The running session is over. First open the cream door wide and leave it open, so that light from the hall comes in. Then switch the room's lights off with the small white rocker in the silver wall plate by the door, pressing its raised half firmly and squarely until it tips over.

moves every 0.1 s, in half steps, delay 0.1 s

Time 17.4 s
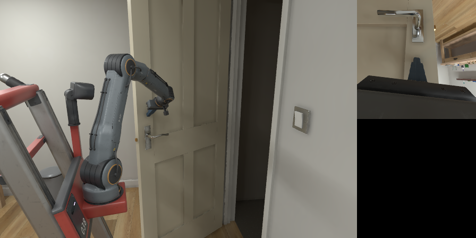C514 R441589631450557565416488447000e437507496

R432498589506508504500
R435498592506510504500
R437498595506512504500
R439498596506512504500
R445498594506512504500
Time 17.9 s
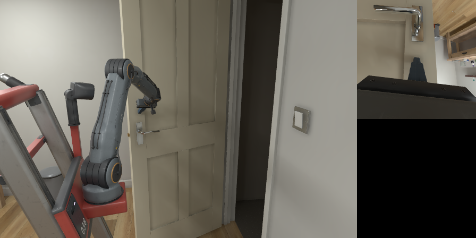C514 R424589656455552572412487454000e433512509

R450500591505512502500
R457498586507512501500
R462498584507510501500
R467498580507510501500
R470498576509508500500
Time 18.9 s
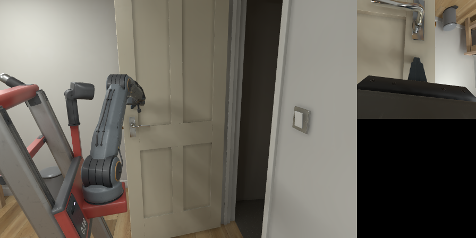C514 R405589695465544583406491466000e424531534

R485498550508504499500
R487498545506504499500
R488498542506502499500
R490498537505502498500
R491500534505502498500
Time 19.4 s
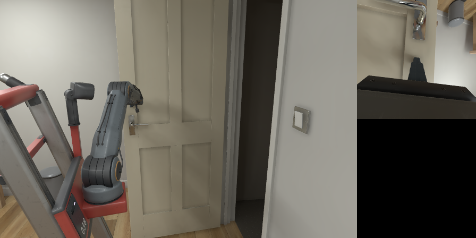C514 R402589707468540586405494468000e422540542

R491498530
R494498522504500500500
R498498512
hold
hold
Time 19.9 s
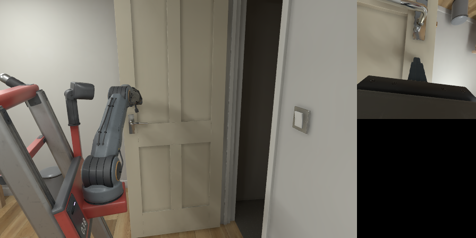C514 R400589712469538587405495468000e421545545

hold
R506498484500502500500
R515496465499504498500
R542490440497508497500
R570490426494514496500
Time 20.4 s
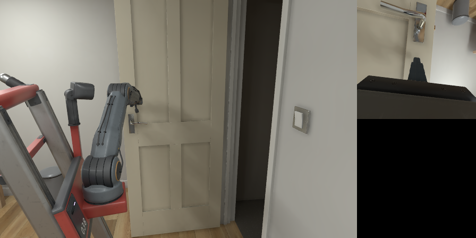C514 R404588706472539588404496471000e422537540

R591486414492518497500
R595486413489520496500
R600488413489522496500
R598488409491524495500
R595490408493524494500
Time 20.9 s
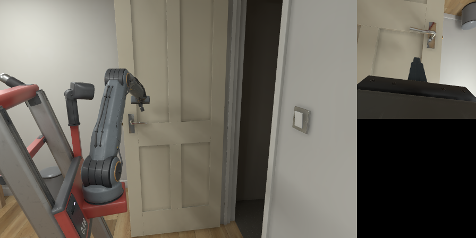C514 R429584683489545589401498489000e427519520

R593488407493522494500
R594488405495522493500
R594490400496524495500
R589492400498524495500
R591492399498524495500
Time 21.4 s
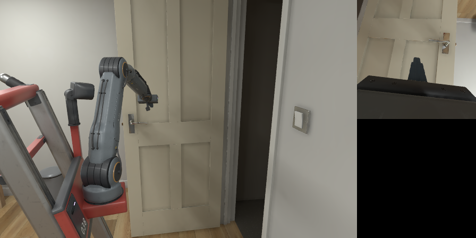C514 R453580659510548587400502510000e428507499

R589492398498522496500
R589492398500524496500
R589492398502524495500
R587494403502522495500
R592492401503524497500
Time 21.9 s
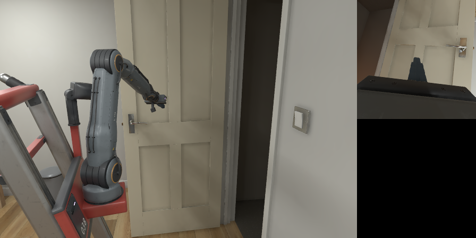C514 R476576633529547584405506529000e427501480

R590492402505524496500
R593492403504524494500
R596490404504524494500
R597490403506526493500
R595490402506526493500
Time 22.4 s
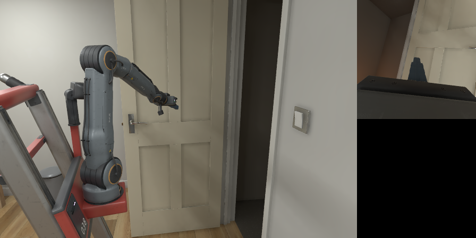C514 R499573608548541578413508549000e424499466

R597490401506526493500
R596488399503526492500
R594490400503526492500
R591488399505526491500
R588490396505524491500
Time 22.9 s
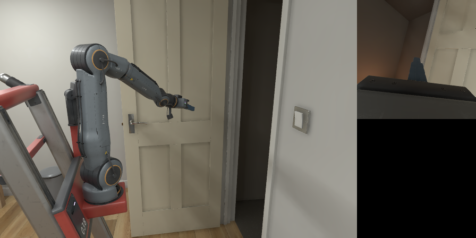C514 R523570582566535567427511567000e420499458

R585488395504524489500
R584488393504524489500
R585488391506526489500
R585486389506526489500
R584486392506524489500
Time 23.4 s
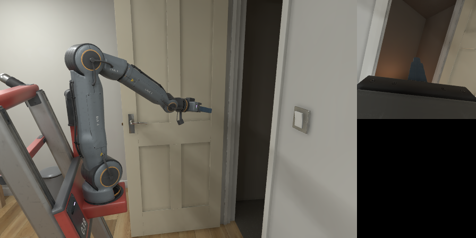C514 R544567554581525553443513581000e417499455

R584484392507524491500
R584484392509524490500
R582484392509524490500
R581484390509524490500
R582482392509524492500
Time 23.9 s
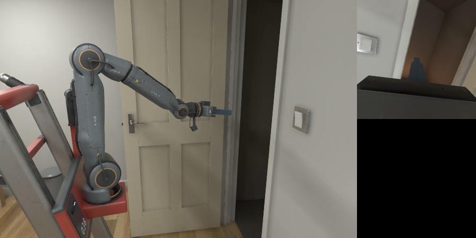C514 R565564526592515537461511592000e419499458

R584482392511522491500
R582482392511522491500
R582486392509522492500
R582486392509522492500
R583488394509520492500
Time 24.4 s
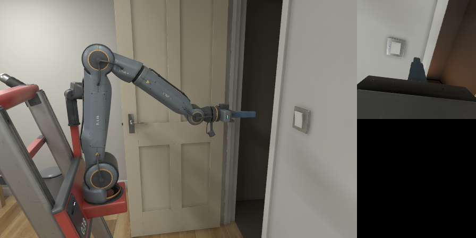C514 R586560498598505520479505598000e430499461

R580490408509516492500
R577492427508514494500
R561496456
R543498479502506499500
R523500492
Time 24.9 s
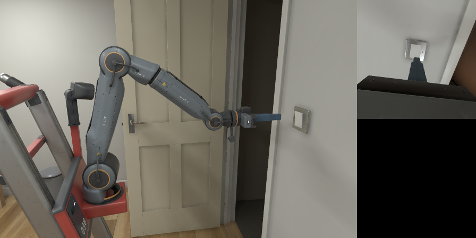C514 R603558482599501511489500599000e444501462

hold
hold
hold
R511496504
R524492505499500498500
R544492505
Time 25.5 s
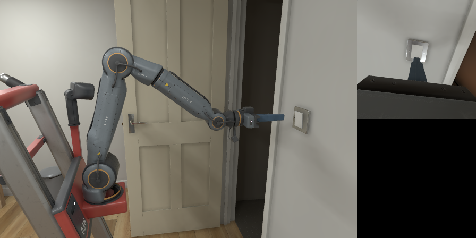C514 R605558482599500510490500599000e446502462

R556492504
R554494505
R544496505
R530498504
R523500503
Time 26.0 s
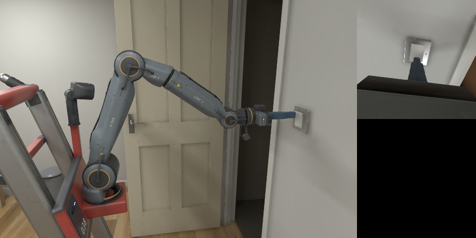C514 R618556483599500510490500599000e456505464

R520500502
R519500503
R520500502
R520500502
hold
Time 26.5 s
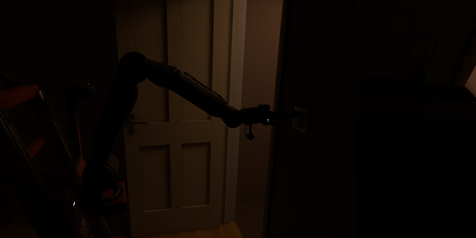C514 R621556484599500510490500599000e458506464

hold
R506500499501500497540
R487502499501500497540
R447502495501500497540
R409500492500500500540
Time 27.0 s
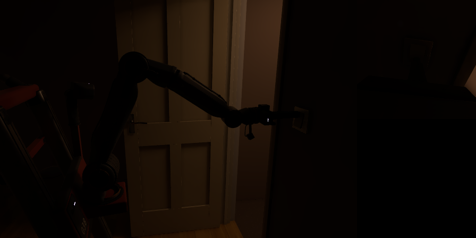C514 R619557484599500510490500599001e454504463

R400498491500500500540
R412500493500500500540
R436502493500500500540
R458500494500500500540
R484502498500500500536
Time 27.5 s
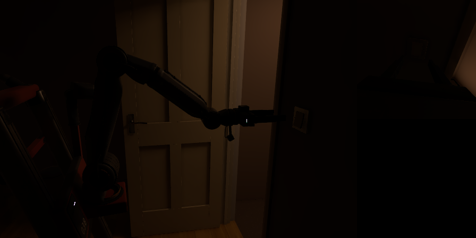C514 R597556481599500510490500599103e438500461

hold
R500500500
hold
hold
hold
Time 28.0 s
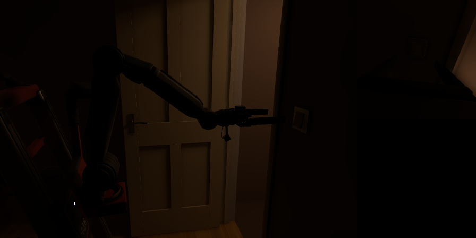C514 R596556481599499510490500599128e437500461

hold
hold
hold
hold
hold
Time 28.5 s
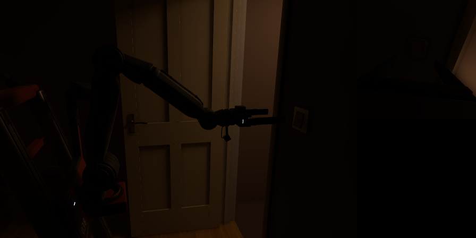C514 R596556481599499510490500599128e437500461

hold
hold
hold
hold
hold
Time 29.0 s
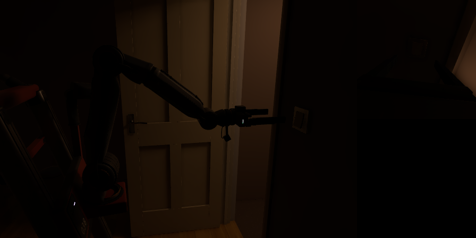C514 R596556481599499510490500599128e437500461

done
